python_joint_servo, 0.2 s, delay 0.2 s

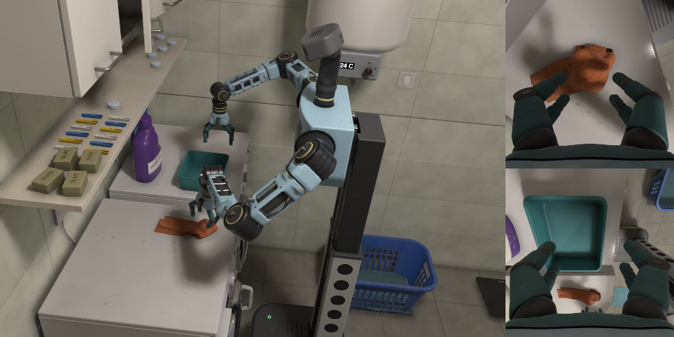R joints 92 74 -110 104 -94 72 29, 438 -376 1051, 0 0 -100, -100 0 0, 94, tips 19 -55 131, 19 55 131, -19 55 131, -19 -55 131. L joints 44 21 -76 93 42 -78 35, 431 14 936, 15 -11 -98, -82 53 -19, 62, tips 19 39 131, 19 -39 131, -19 -39 131, -19 39 131. Torso joints 886. Base. Camera 187 1386 2106, 5 -83 -56, -99 -9 6
right.servo_j([1.607, 1.299, -1.924, 1.807, -1.642, 1.254, 0.515])
right.gripper.move(0.094)
right.move_thumb(0.019, -0.055, 0.131)
right.move_index(0.019, 0.055, 0.131)
right.move_middle(-0.019, 0.055, 0.131)
right.move_ring(-0.019, -0.055, 0.131)
left.servo_j([0.761, 0.375, -1.318, 1.626, 0.727, -1.358, 0.607])
left.gripper.move(0.062)
left.move_thumb(0.019, 0.039, 0.131)
left.move_index(0.019, -0.039, 0.131)
left.move_middle(-0.019, -0.039, 0.131)
left.move_ring(-0.019, 0.039, 0.131)
torso.move(0.886)
base.move(0.000, 0.000, 0.000)

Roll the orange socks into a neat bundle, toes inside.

right.servo_j([1.608, 1.300, -1.924, 1.810, -1.642, 1.255, 0.517])
right.gripper.move(0.095)
right.move_index(0.019, 0.056, 0.131)
right.move_middle(-0.019, 0.056, 0.131)
left.servo_j([0.831, 0.187, -1.278, 1.336, 0.833, -1.502, 0.626])
left.gripper.move(0.063)
left.move_middle(-0.019, -0.040, 0.131)
